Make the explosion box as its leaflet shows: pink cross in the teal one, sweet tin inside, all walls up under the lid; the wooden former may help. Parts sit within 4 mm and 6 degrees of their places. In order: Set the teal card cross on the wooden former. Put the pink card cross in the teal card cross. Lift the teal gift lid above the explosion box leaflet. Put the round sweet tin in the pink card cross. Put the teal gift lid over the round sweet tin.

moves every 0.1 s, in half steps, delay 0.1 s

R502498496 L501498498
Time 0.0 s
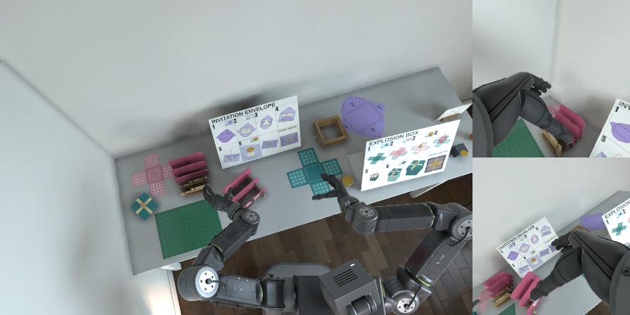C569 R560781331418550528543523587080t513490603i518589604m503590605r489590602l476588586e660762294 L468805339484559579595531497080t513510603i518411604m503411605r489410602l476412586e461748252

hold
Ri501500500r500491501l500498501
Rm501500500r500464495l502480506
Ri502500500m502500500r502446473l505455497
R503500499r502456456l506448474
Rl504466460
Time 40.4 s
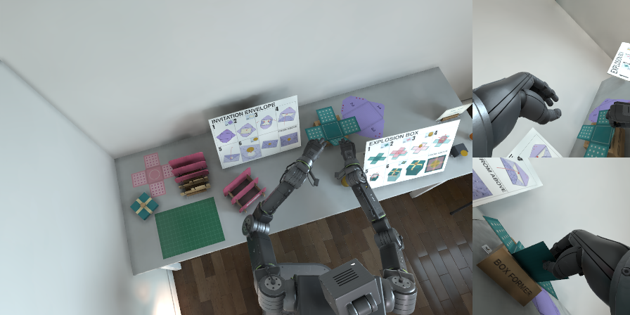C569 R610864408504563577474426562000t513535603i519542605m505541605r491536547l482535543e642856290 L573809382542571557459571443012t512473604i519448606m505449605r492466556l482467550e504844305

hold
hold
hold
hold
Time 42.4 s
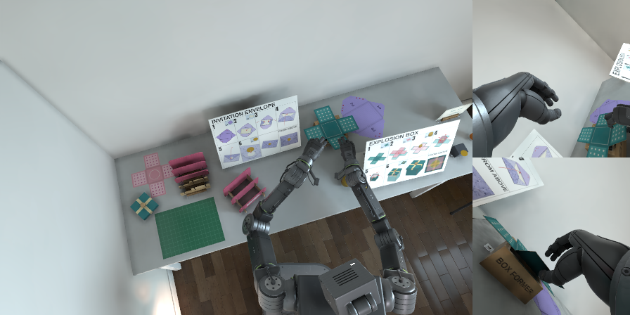C569 R610866407505563577474426562025t513519604i520557606m505558606r491534554l482533549e642857289 L572803382542571557459571443012t512473604i519448606m505449605r492466556l482467550e504842307

R503522471t500501500r500500501 L500398496e494420541
R501518466t500502500 L499398497e495418539
R502514460 L499408497
R503508451 L499422497
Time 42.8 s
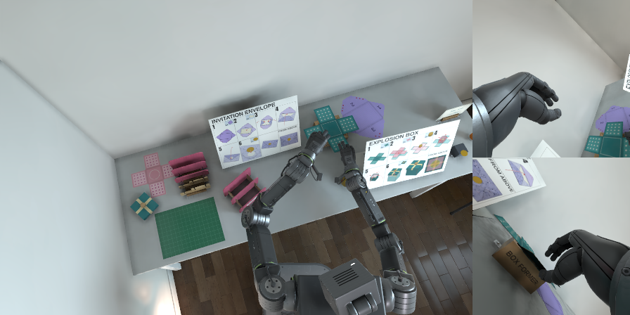C569 R610870401505564577474426562024t513521604i520557606m505558606r491534555l482533550e643861284 L572787382541571557458571443012t512473604i519448606m505449605r492466556l482467550e504829314

R502492449 L500444496
R494470452 L500468496
R486442462
R477410471
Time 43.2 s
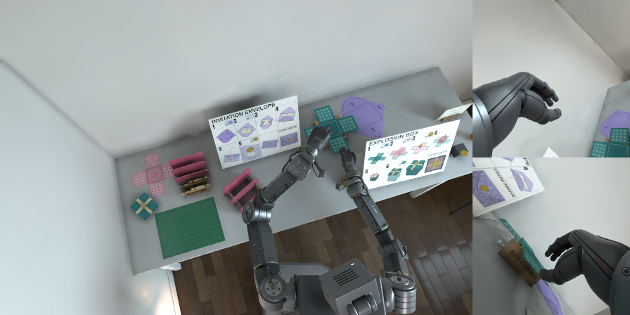C569 R610866394505563577474426562023t513521604i520557606m505558605r491534555l482533550e648863279 L573781381542571557458571443012t512473604i519448606m505449605r492466556l482467550e505824316

R463392474
R443386474
R436384476e494468545
R447376482e496458552
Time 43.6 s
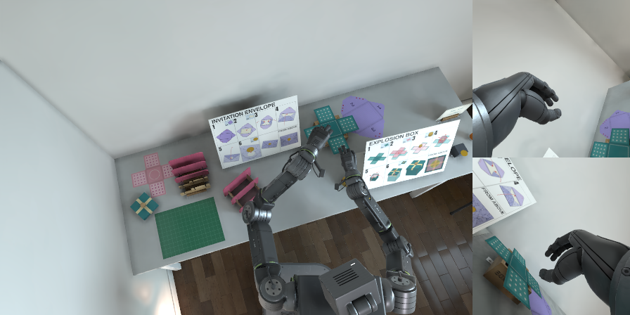C569 R603848390505563577474426562023t513521604i520557606m505558606r491534555l482533550e650858284 L573781382542571557459571443012t512473604i519448606m505449605r492466556l482467550e505824316

R468366489
R485360494
R495358496
R497358497
